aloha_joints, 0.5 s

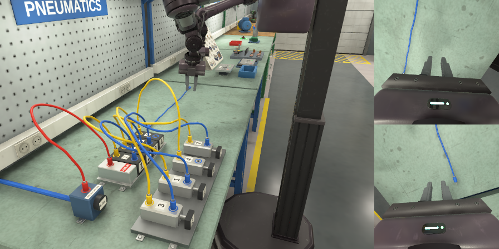R joints 72 58 -95 92 -65 -1 -131, 464 -274 132, -1 19 -98, 95 -29 -6, 22. L joints 77 36 -105 111 -61 -21 -96, 389 68 139, 10 -16 -98, -97 -25 -6, 22. Torso joints 926. Base. Camera 29 1154 510, 30 -85 -43, -94 -33 0
[1.335, 0.628, -1.831, 1.945, -1.067, -0.374, -1.669, 0.20, 1.254, 1.014, -1.650, 1.608, -1.131, -0.019, -2.279, 0.20, 0.926, 0.000, 0.000, 0.000]

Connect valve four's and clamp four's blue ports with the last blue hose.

[1.472, 0.400, -2.029, 1.560, -1.289, -0.218, -1.832, 0.20, 1.411, 0.583, -1.943, 1.305, -1.345, -0.166, -2.190, 0.20, 0.926, 0.000, 0.000, 0.000]
